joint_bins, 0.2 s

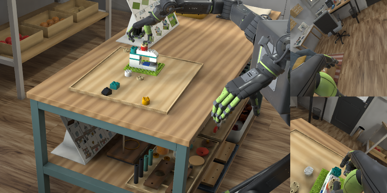R joints 123 94 -119 99 -107 57 -135, 454 -533 127, 13 17 -98, 86 -51 3, 24, tips 17 20 105, 16 75 108, 6 44 74, -10 40 66, -22 39 59. L joints 15 100 21 124 97 -84 37, 355 356 293, 0 0 -100, -100 0 0, 96, tips 15 12 123, 21 -106 124, 4 -106 125, -13 -107 122, -28 -104 102. Torso joints 320. Base. Camera 817 1325 912, -19 -85 -49, -98 19 4

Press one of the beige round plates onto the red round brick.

127 136 130 141 106 121 144 68 128 128 128 128 128 128 128 128 128 128 128 128 128 128 128 128 128 128 128 128 128 128 255 128 128 128 128 128 128 128 128 128 128 128 128 128 128 128 128 128 128 128
